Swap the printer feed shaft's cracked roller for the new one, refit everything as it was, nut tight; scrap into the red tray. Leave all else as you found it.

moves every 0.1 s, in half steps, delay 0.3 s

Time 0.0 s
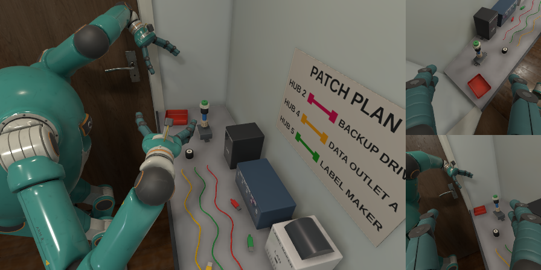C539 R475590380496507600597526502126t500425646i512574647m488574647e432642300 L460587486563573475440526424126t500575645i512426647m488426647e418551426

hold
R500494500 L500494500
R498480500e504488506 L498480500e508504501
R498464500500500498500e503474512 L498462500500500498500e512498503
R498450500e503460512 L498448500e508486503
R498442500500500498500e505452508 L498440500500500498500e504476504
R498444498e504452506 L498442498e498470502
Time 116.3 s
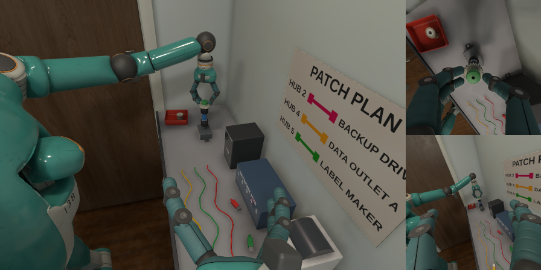C539 R507563299496507600597525502126t500425646i512574647m488574647e462614224 L501620461499600501599502488032t500525646i512476646m488476646e432576438

Lt500496500i500504500m500504500
L500500500500500500500t500495500i500505500
Lt500495500m500505500
Lt500495500i500505500m500505500
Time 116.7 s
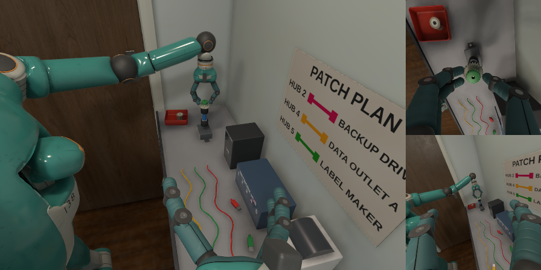C539 R507563299496507600597525502126t500425646i512574647m488574647e462614224 L501620461498600501600502493032t500525646i512476646m488476646e432576438

L500500500500502500500t500497500i500505500m500504500
L500500500500510500500t500500499i500505500m500505500
L500500500499546503500i500505500m500505500
L500500500499586503500t500498499i500501500m500500499
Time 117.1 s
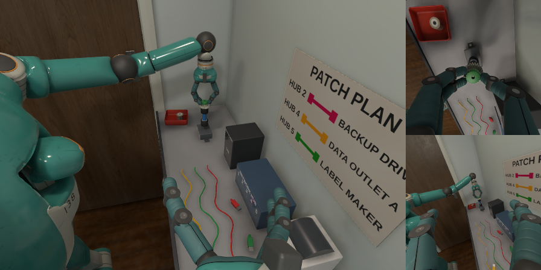C539 R507563299496507600597525502126t500425646i512574647m488574647e462614224 L501620461498600501600502493021t500520646i512482646m488482646e432576438

L500500500498606501500t500489497i500505498m500504498
L500500500498610501500t500481493i500511495m500510495e492488510
L500500500499610503500t500478490i500515493m500515494
L498498501499610503500t500479491i500515493
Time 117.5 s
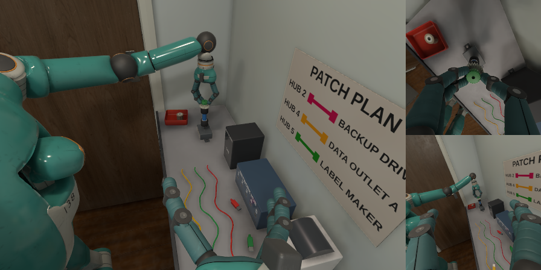C539 R507563299496507600597525502126t500425646i512574647m488574647e462614224 L501620461498600501582502443018t500520645i512484647m488484646e432575439

L498498501497610502500
L499498503497610502500i500515494
L499498503498612501500
L499498503499610503500
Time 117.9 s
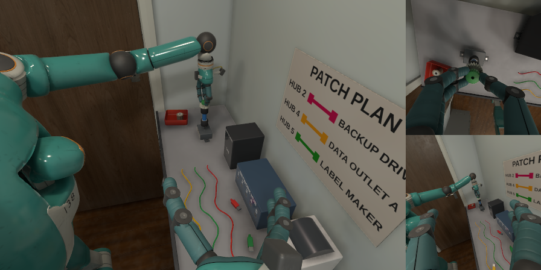C539 R507563299496507600597525502126t500425646i512574647m488574647e462614224 L501620461498600502525502403016t500518645i512485646m488484646e432574440

L501498502499610503500
L501500502498612501500
L501498502498610501500
L501498502499610503500
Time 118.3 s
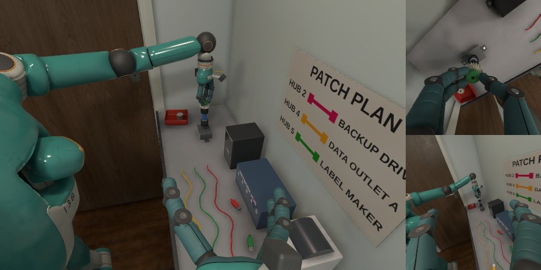C539 R507563299496507600597525502126t500425646i512574647m488574647e462614224 L501620461498600501438500422016t500518645i512485646m488485646e431572440

L501500502499610503500e497488507
L501500502498612501500
L501498502498610501500
L503498501499612503500
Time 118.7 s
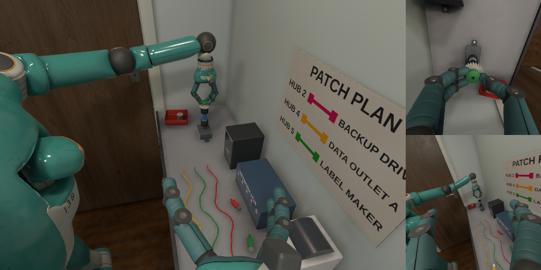C539 R507563299496507600597525502126t500425646i512574647m488574647e462614224 L501620461498600502400498492016t500518645i512485646m488485646e430570441

L502500499499610503500
L502500499497610502500
L502500499497612502500
L502500499499612503500
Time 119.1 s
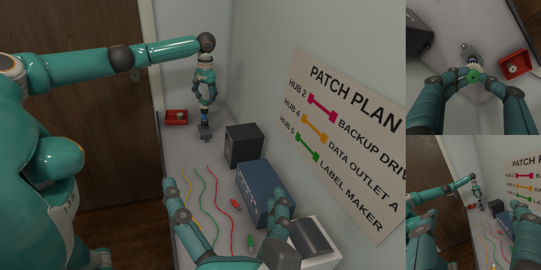C539 R507563299496507600597525502126t500425646i512574647m488574647e462614224 L501620461498600502420497560016t500518645i512485646m488485646e430570442

L502500499499612503500
L502500499499610503500
L501500497499610503500
L499498498498612501500e498488504
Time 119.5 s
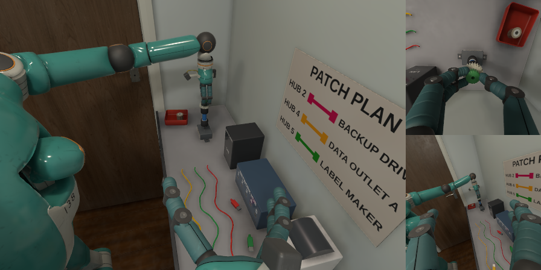C539 R507563299496507600597525502126t500425646i512574647m488574647e462614224 L501620462498600501499499600016t500518645i512485646m488485646e430569442

L499500498498612501500
L499500498499602503500
L499500498499564503500
L499500498498524501500
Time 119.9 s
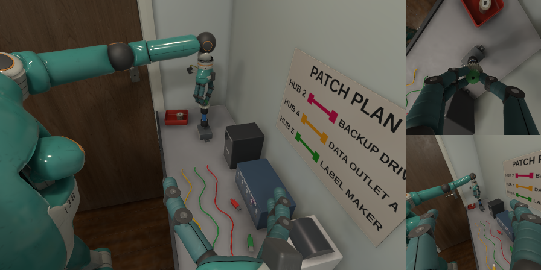C539 R507563299496507600597525502126t500425646i512574647m488574647e462614224 L501620462499600501573500569016t500518645i512485646m488485646e430567443

hold
L499500498500500500500
Lt500484494i500511496m500510497
Lt500495498i500504499m500504499
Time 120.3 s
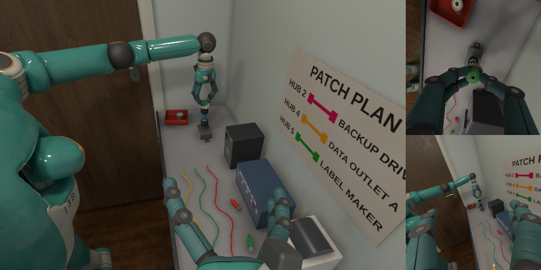C539 R507563299496507600597525502126t500425646i512574647m488574647e461614224 L501620462498600501589501545016t500518645i512485646m488485646e430567442

L499500498500496500500t500501500i500499500m500499500
L499500498500498500500t500502500i500498500m500498500
L500500500500492500500t500503500i500497500m500497500
L500500500500456500500t500503500i500496500m500496500
L500500500502414499500t500505500i500493500m500494500
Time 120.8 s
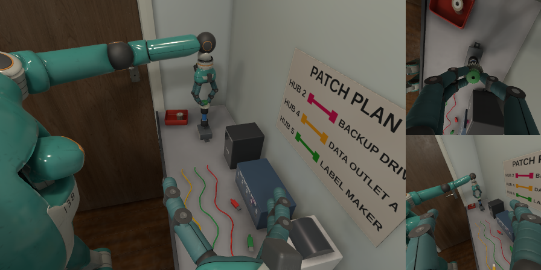C539 R507563299496507600597525502126t500425646i512574647m488574647e461614224 L501620461499600501589501546019t500520645i512484646m488484646e430567442

L498500501502394499500t500503500
L500500500502390499500
L500500500502390496500m500498501
L500500500502390496500e498500504
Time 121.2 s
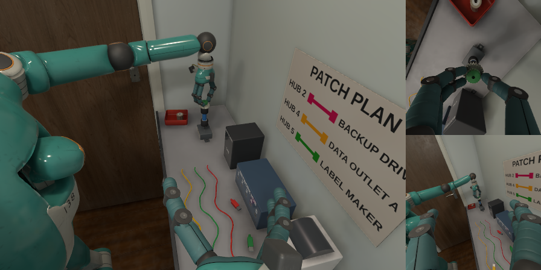C539 R507563299496507600597525502126t500425646i512574647m488574647e461614224 L501620461498600501554500584030t500525645i512478646m488478646e430568442

L499500503502388499500
L500498500502388499500
L501500497501388497500
L500500500501390497500
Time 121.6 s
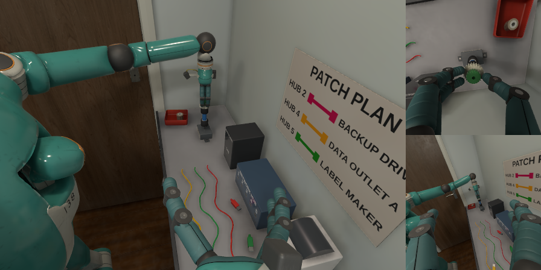C539 R507563299496507600597525502126t500425646i512574647m488574647e462614224 L501620462498600502476498597032t500525645i512476646m488476647e430568442

L498500501502390499500
L500500500502390499500
L500500500502390496500
L500500500502390496500e498502504
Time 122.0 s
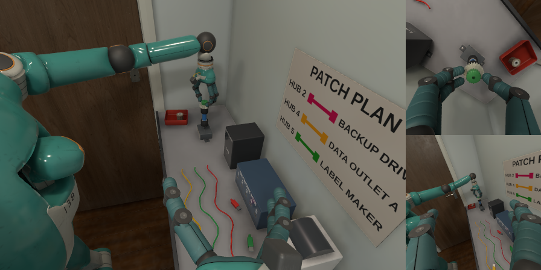C539 R507563299496507600597525502126t500425646i512574647m488574647e461614224 L501620461498600501418498557032t500525645i512476646m488476647e430569442

L498500501502388499500
L500500500501388497500
L502500499501388497500
L500500500502390499500
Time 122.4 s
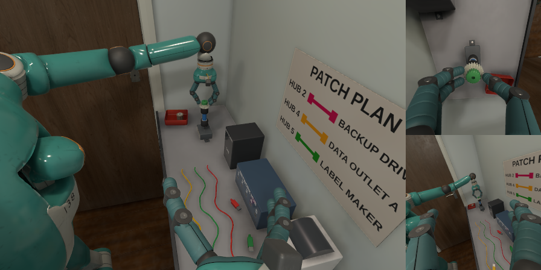C539 R507563299496507600597525502126t500425646i512574647m488574647e461614224 L501620461498600502402499479032t500525645i512476646m488476647e430571441

L500500500502390499500
L500500500502390496500
L500500500502390496500
L500500500502390499500e502502499
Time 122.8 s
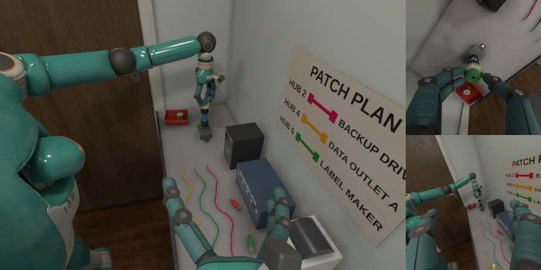C539 R507563299496507600597525502126t500425646i512574647m488574647e462614224 L501620461498600501449500414032t500525645i512476646m488476647e431572440

L500500500502390499500
L501498502501390497500
L500500500502388496500
L500502500502388499500
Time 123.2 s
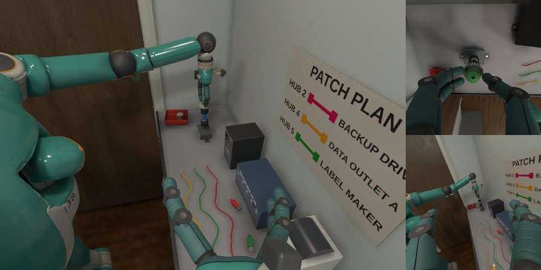C539 R507563299496507600597525502126t500425646i512574647m488574647e462614224 L501620461498600501527502404032t500525645i512476646m488476647e431573440

L500500500502388499500
L502498499501398497500
L500500500502434499500
hold
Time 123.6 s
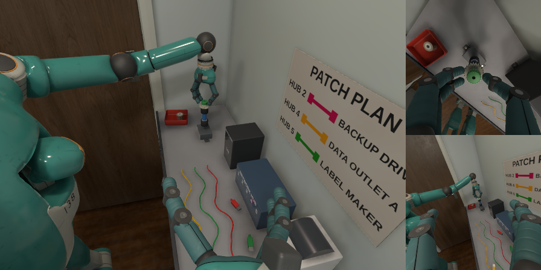C539 R507563299496507600597525502126t500425646i512574647m488574647e462614224 L501620461498600501589502455032t500525645i512476646m488476647e432575439

hold
hold
L500500500500500500500t500495500i500504500m500506500
L500500500500498500500
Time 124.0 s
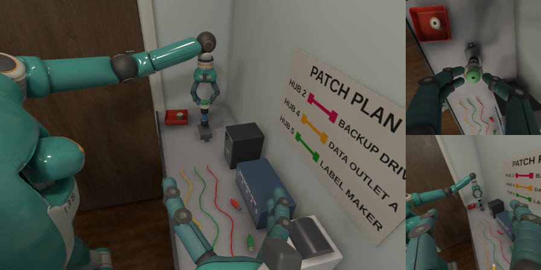C539 R507563299496507600597525502126t500425646i512574647m488574647e462614224 L501620461498600501600502492032t500525645i512476646m488476647e433576438

Lt500495500i500504500m500506500
L500500500500502500500t500495500i500504500m500506500
Lt500501500i500504500m500506500
L500500500500508500500t500501500i500504501m500506500
L500500500500544500500i500504500m500500499
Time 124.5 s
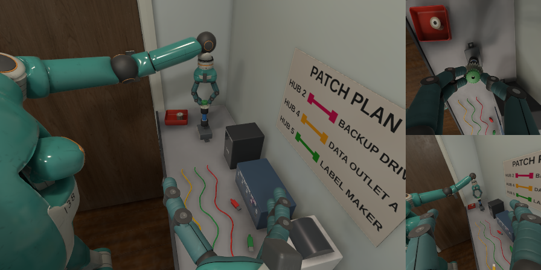C539 R507563299496507600597525502126t500425646i512574647m488574647e462614224 L501620461498600501600502493022t500520646i512480646m488482647e433576438

L500502500498586501500i500505500e494490509
L500502500498608501500t500499500i500501500m500503499
L500500500498610501500t500491497i500506498m500509498
L500500500498610504500t500483493i500512495m500515495
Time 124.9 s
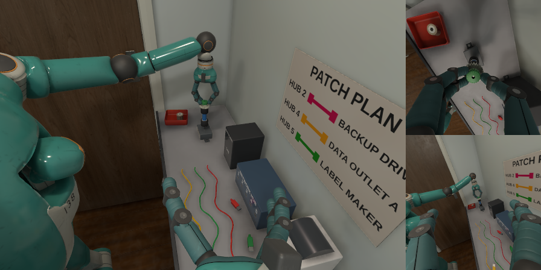C539 R507563299496507600597525502126t500425646i512574647m488574647e462614224 L501620461498600502592502461020t500521646i512484647m488484647e432575439

L500500500498612504500t500478490i500517493m500518493
L500500500498610501500
L500500500498610501500
L500500500499612503500
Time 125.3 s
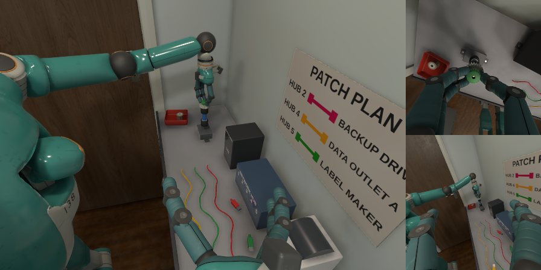C539 R507563299496507600597525502126t500425646i512574647m488574647e462614224 L501620461498600501544502410016t500519645i512485646m488486647e432574440

L500500500499612503500
L500500500497610502500
L500500500497610502500e498486504
L500500500499610503500
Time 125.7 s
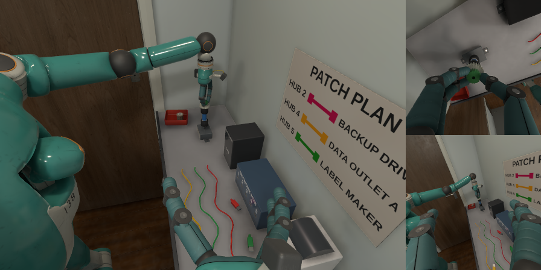C539 R507563299496507600597525502126t500425646i512574647m488574647e462614224 L501620461498600502464501407016t500519645i512486646m488487647e431573440

L500500500499610503500
L500500500498610504500
L500500500498610504500
L500500500498610501500
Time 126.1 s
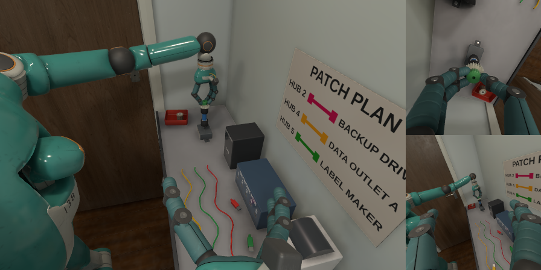C539 R507563299496507600597525502126t500425646i512574647m488574647e462614224 L501620461498600502404499472016t500519645i512486646m488487647e430571441

L500500500498610501500
L498500501499610503500
L500500500499612503500
L500500500498612504500
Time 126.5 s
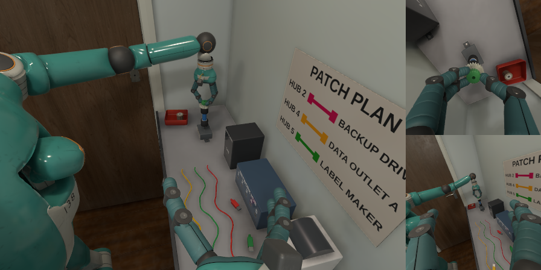C539 R507563299496507600597525502126t500425646i512574647m488574647e462614224 L501620461499600501414499551016t500519645i512486646m488487647e430570442

L500500500499610503500
L500500500499610503500e499488503
L500500500499610503500
L500500500499610503500
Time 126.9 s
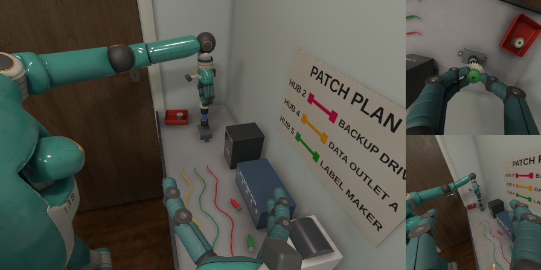C539 R507563299496507600597525502126t500425646i512574647m488574647e462614224 L501620461499600501478499598016t500519645i512486646m488487647e430569442

L500500500499612503500
L500500500499612503500
L500500500498602501500
L500500500500566500500
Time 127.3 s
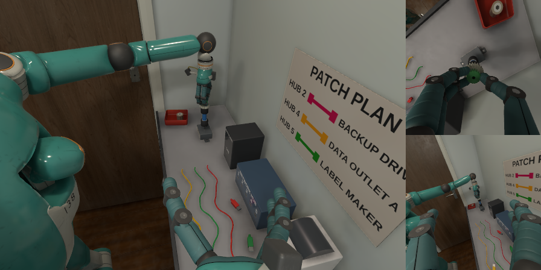C539 R507563299496507600597525502126t500425646i512574647m488574647e462614224 L501620461498600501557500582016t500519645i512486646m488487647e430567442

Lt500480491i500515494m500518492
Lt500485495i500510496m500513495
L500500500500500500500t500486495
hold
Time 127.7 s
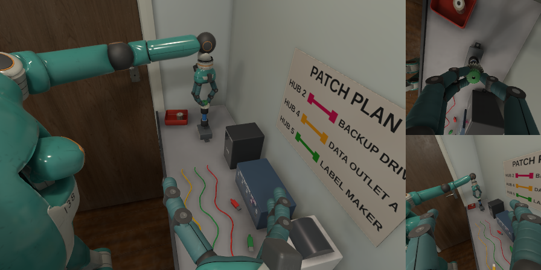C539 R507563299496507600597525502126t500425646i512574647m488574647e462614224 L501620461498600501589501546016t500519645i512486646m488487646e430567443

hold
L501500502500498500500t500489496i500507497m500510496
Lt500496499i500503499m500503499
Lt500501500i500499500m500499500
L500500500500494500500t500502500i500498500m500498500
L500500500502458499500t500503500i500497500m500497500
